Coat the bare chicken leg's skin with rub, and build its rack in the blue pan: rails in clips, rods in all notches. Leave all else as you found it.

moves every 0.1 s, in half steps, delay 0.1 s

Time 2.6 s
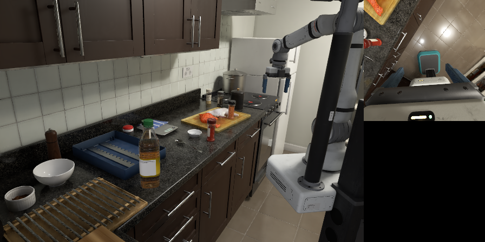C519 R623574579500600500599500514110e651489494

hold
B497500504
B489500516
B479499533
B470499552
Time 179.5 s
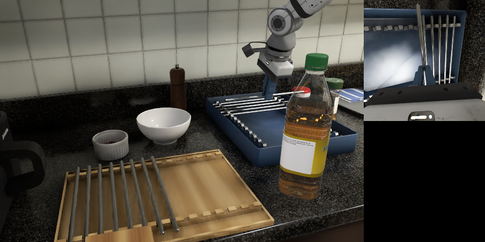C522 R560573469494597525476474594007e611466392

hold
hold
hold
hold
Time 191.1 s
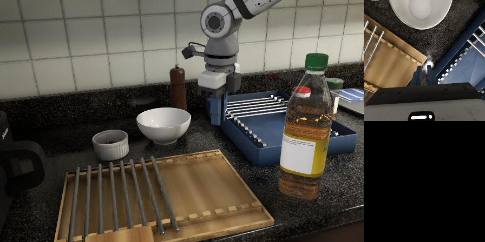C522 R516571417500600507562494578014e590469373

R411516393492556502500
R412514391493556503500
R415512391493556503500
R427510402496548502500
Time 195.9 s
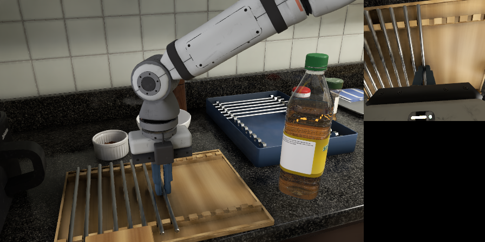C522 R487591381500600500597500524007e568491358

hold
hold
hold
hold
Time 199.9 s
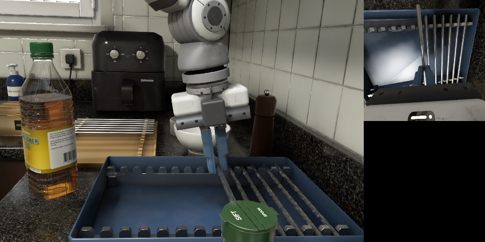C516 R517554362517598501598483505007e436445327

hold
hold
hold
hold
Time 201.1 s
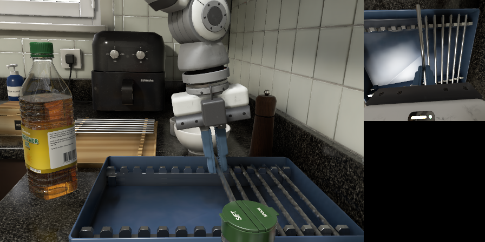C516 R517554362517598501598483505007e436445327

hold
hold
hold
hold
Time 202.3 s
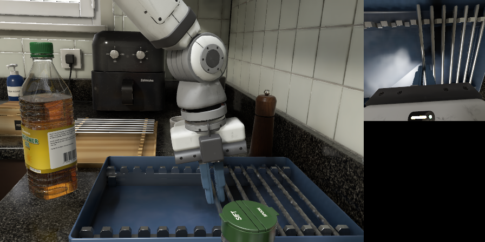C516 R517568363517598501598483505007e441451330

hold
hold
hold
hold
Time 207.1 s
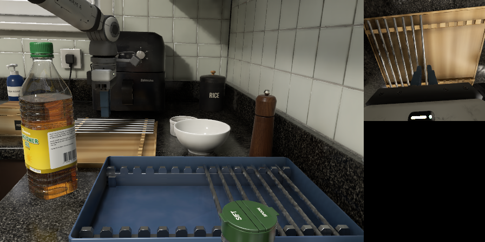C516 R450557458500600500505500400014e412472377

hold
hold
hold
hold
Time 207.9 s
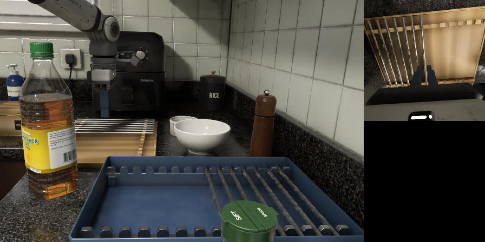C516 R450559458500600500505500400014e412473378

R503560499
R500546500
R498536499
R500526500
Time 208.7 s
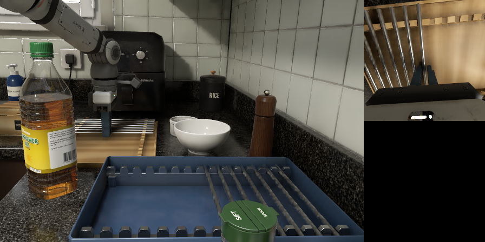C516 R450572458500600500505500400014e413479380

hold
hold
hold
hold
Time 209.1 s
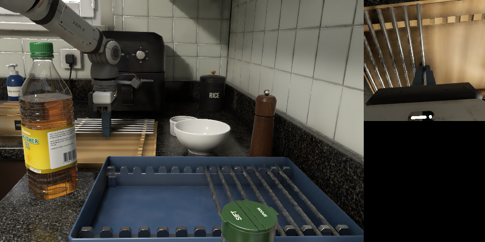C516 R450572458500600500505500400007e413479380

hold
hold
hold
hold
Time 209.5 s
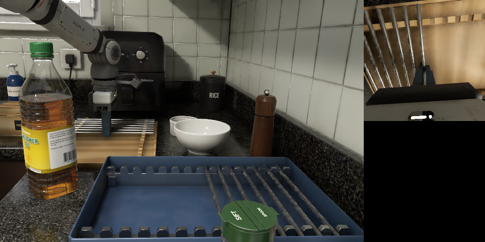C516 R450572458500600500505500400007e413479380

hold
hold
hold
hold
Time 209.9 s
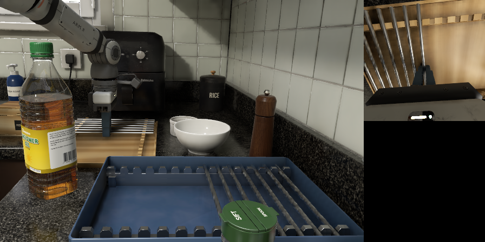C516 R450572458500600500505500400007e413479380

R500492500
R503458497
R509424488501494498500
R536418456501474496500
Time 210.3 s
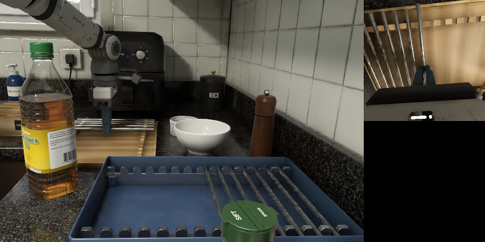C516 R451564457500600500507500400007e412474378

R565436420500454496500
R584454397498444495500
R586466392498442493500
R583476388498444495500
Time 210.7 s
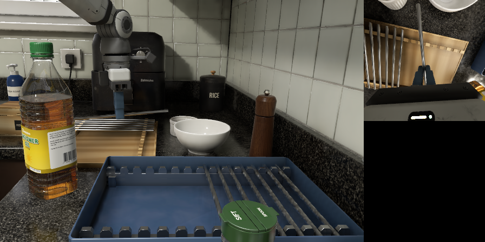C516 R465554440503600501539499408007e416462368

R580484385496444494500
R577492382496446494500
R573496380496446494500
R572500378496446494500
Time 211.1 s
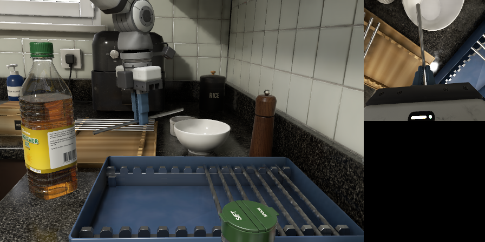C516 R482551415507600501572496431007e422451354

R572502378496446494500
R569504376494446493500
R567506376492446493500
R566508377493446491500
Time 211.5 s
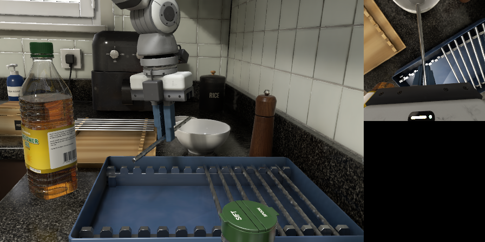C516 R497552389510599501593491465007e427445341

R563510379491448490500
R553508396493456491500
R538506422494466493500
R522502459495480496500
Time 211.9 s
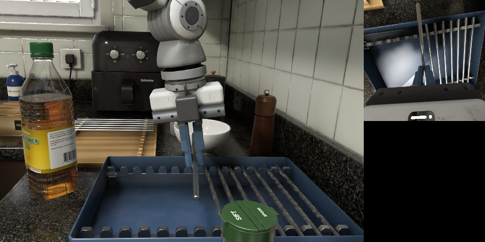C516 R510554364516599501599484502007e433442328

hold
hold
hold
hold
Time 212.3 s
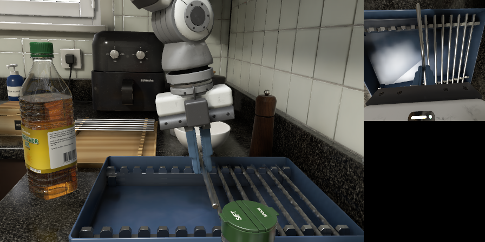C516 R511554362517599501598483506007e433442327

hold
hold
hold
hold
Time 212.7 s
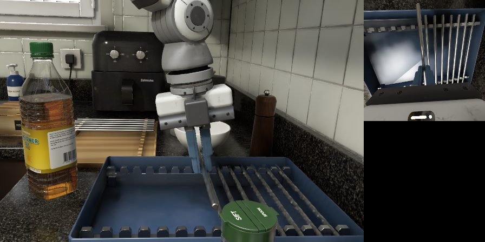C516 R511554362517599501598483506007e433442327

hold
hold
hold
hold
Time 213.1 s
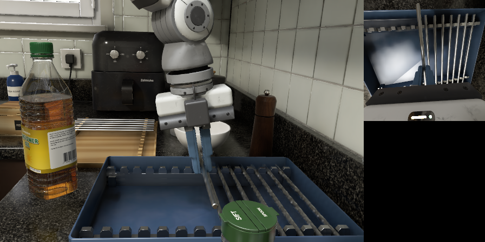C516 R511554362517599501598483505007e433442327

hold
hold
hold
hold
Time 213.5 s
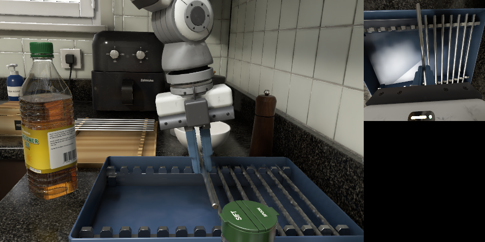C516 R511554362517599501598483505007e433442327

hold
hold
hold
hold
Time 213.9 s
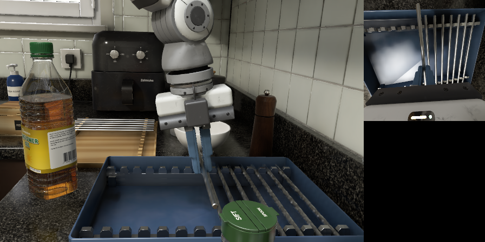C516 R511554362517599501598483505007e433442327

hold
hold
hold
hold
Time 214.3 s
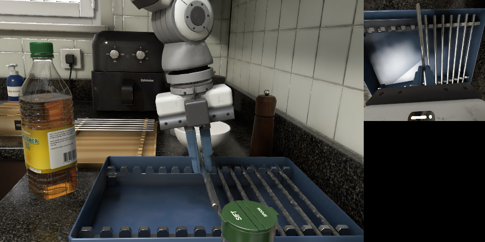C516 R511554362517599501598483505007e433442327

hold
hold
hold
hold
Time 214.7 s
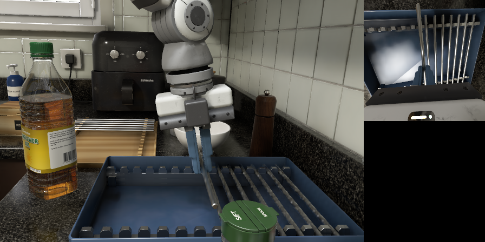C516 R511554362517599501598483505007e433442327

hold
hold
hold
hold
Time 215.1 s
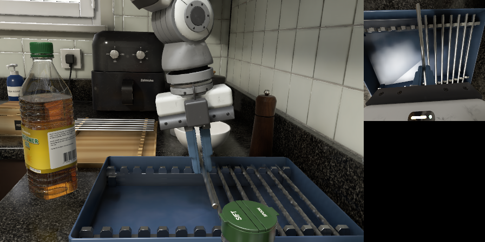C516 R511554362517599501598483505007e433442327

R500526500
R498552499
R500560500
R500546500
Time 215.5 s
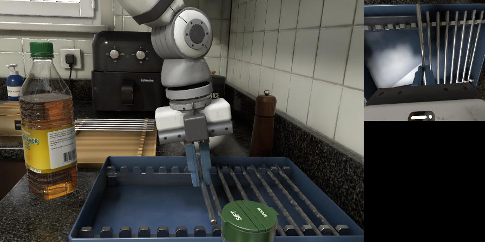C516 R511562362517599501598483506007e435445328

R498534499
R498526499
R500514500
hold
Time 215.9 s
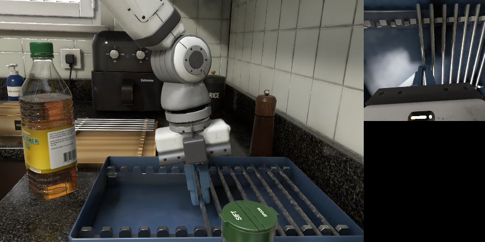C516 R511569362517599501598483506007e439448330

hold
hold
R500502500500500500510
R500502500500500500507
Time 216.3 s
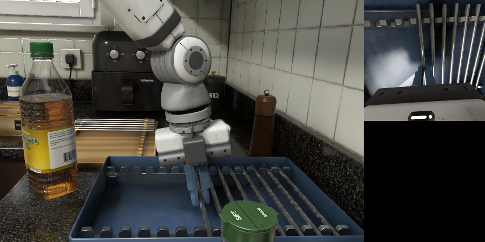C516 R511569362517599501598483506007e439449330

hold
hold
R497486501
R490452505500502500500
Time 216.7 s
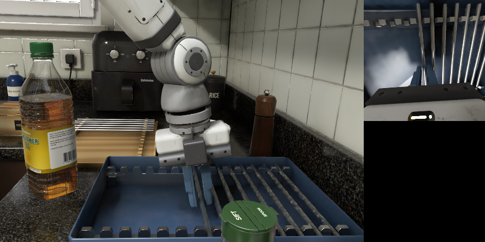C516 R510568362517599501598483506014e438448330

R476426523502510501500
R457434567504528506500
R443458609505546510500
R439478631501552513500
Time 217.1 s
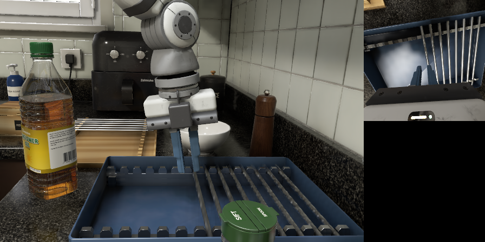C516 R504556372515599500599486491014e432443331

R439486631501554513500
R437490630502556511500
R436496630503556510500
R434502629502556507500
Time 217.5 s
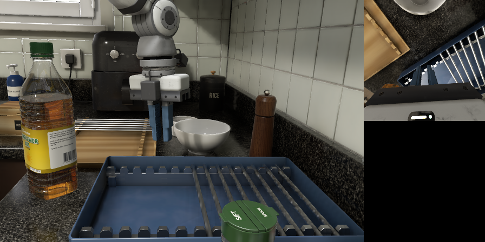C516 R491553400506600497588494452014e428448345

R433508626500556506500
R429510625500554504500
R425512623501554503500
R422508620502556501500
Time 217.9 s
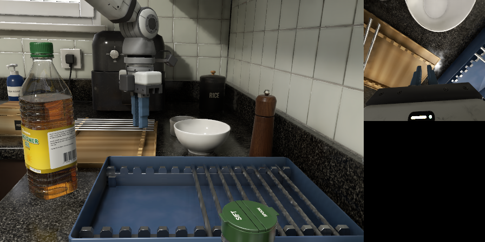C516 R476555427501600495562496422014e424458360

R418508619502556501500
R416508618504556500500
R419508611505554498500
R430504589507546498500
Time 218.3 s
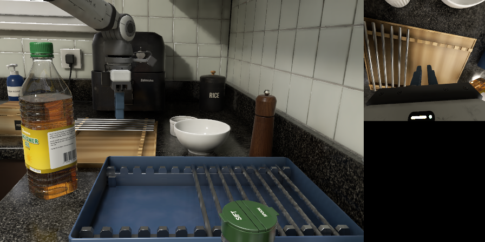C516 R459557453499600497525497403014e417471374

R448504564506534500500
R475502533
hold
R500498500500500500500
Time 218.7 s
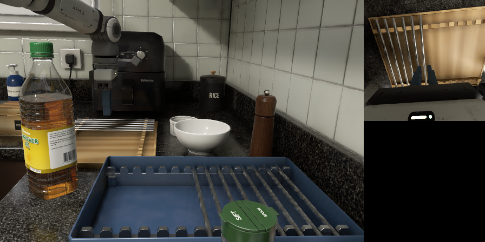C516 R450558464500600500505500400014e412481381

R501498498
hold
hold
hold
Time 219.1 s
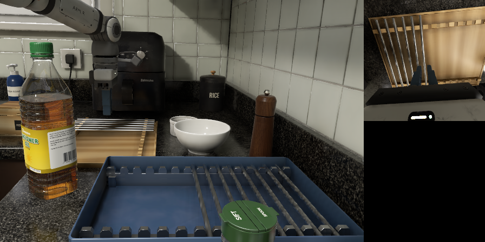C516 R450557464500600500505500400014e412481381

hold
hold
hold
hold
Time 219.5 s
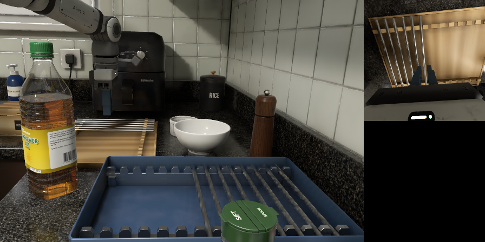C516 R450557464500600500505500400014e412481381

hold
hold
hold
hold
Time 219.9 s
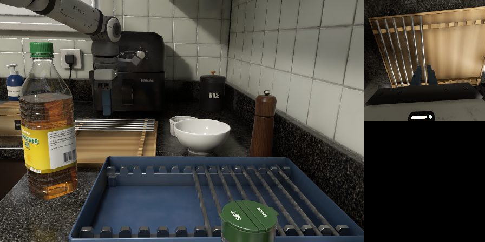C516 R450557464500600500505500400014e412481381

hold
hold
hold
hold
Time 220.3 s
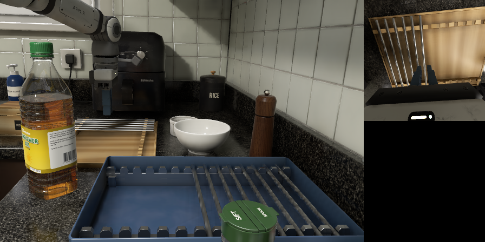C516 R450557464500600500505500400014e412481381

hold
hold
hold
hold
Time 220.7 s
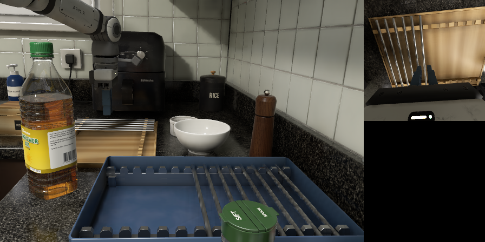C516 R450557464500600500505500400014e412481381

hold
hold
hold
hold
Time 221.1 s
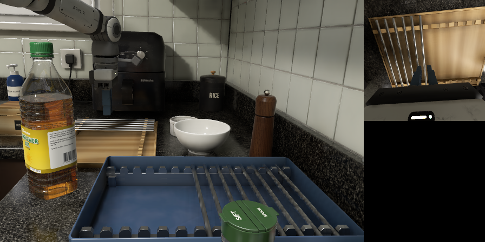C516 R450557464500600500505500400014e412481381

hold
R500526500
R499552502
R499558502
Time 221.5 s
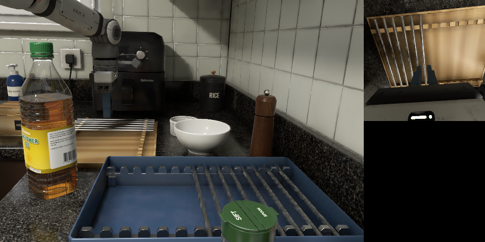C516 R450563464500600500505500400014e412483382

R499548502
R500536500
R500528500
R500514500
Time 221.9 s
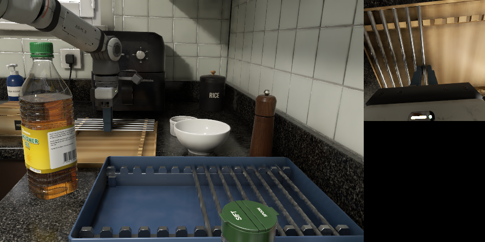C516 R450571464500600499505499400014e413487383

hold
hold
R500498500500502500486
hold
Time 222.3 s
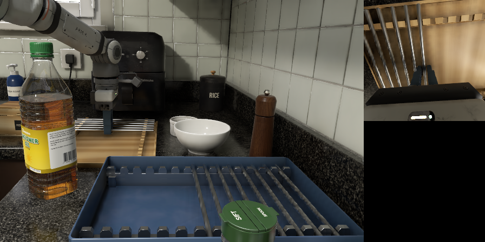C516 R450572464500600500505500400014e413487383

hold
hold
hold
hold
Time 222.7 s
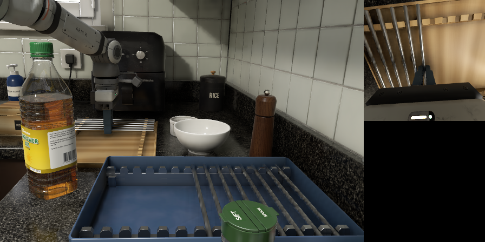C516 R450572464500600500505500400007e413487383

hold
hold
hold
hold
